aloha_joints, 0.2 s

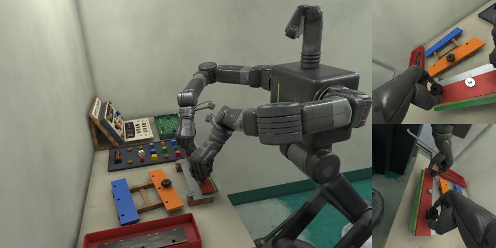R joints 92 52 -99 111 96 -46 -14, 432 -121 93, 0 0 -100, 36 93 0, 16, tips 14 26 124, 15 69 125, 7 45 63, -10 42 56, -22 42 51. L joints 102 24 -110 118 56 -84 113, 437 61 92, -1 0 -100, -97 -23 1, 17, tips 15 -26 124, 15 -70 125, 6 -45 63, -11 -43 56, -22 -42 51. Torso joints 314. Base. Camera 653 870 637, -19 -90 -38, -97 23 -7
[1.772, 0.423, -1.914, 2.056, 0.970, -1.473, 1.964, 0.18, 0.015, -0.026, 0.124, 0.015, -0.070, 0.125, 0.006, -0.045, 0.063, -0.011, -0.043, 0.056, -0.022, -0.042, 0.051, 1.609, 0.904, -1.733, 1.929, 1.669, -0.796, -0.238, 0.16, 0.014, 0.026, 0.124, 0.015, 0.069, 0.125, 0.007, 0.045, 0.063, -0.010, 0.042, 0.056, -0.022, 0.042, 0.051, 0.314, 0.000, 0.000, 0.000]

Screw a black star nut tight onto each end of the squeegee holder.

[1.794, 0.536, -1.958, 2.107, 0.893, -1.220, 1.666, 0.02, 0.015, -0.033, 0.122, 0.016, -0.062, 0.123, 0.006, -0.045, 0.063, -0.011, -0.044, 0.056, -0.022, -0.042, 0.051, 1.601, 0.923, -1.737, 2.054, 1.273, -0.814, 0.381, 0.01, 0.016, 0.042, 0.120, 0.017, 0.054, 0.120, 0.007, 0.045, 0.063, -0.011, 0.042, 0.056, -0.022, 0.042, 0.051, 0.316, 0.000, 0.000, 0.000]
